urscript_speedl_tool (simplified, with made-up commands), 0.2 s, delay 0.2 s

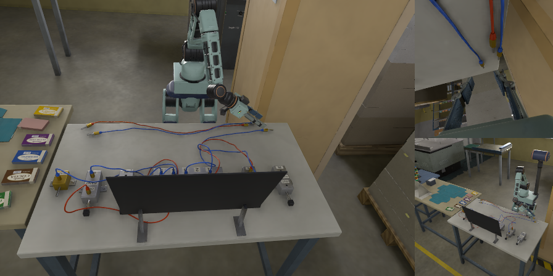R 325 807 1020, 81 57 10, -12 0 99, 58. Base. Camera 1809, 6 68 73, 100 -9 0

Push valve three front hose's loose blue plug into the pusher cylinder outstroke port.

speedl(in_tool([0.036, -0.002, 0.065, -0.02, 0.05, -0.04]), a=5)
rq_move(215)
set_base([0.000, 0.000, 0.00])
